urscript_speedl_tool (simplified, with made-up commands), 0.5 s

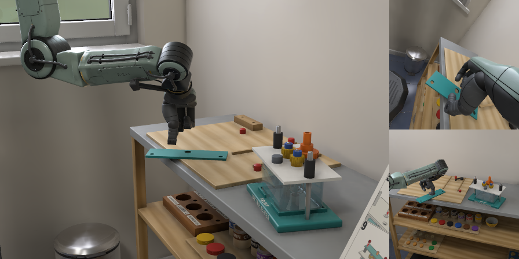R -56 424 1357, 0 100 2, 8 -2 100, 25, tips 22 26 129, 22 86 130, 8 53 90, -13 48 80. Camera 477, 0 28 96, 100 1 0

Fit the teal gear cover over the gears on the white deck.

speedl(in_tool([-0.049, -0.008, 0.009, -0.03, -0.01, 0.10]), a=5)
rq_move(211)
set_thumb([0.000, 0.003, 0.000])
set_index([0.001, -0.001, 0.001])
set_middle([0.000, -0.002, 0.000])
set_ring([-0.002, 0.001, -0.001])
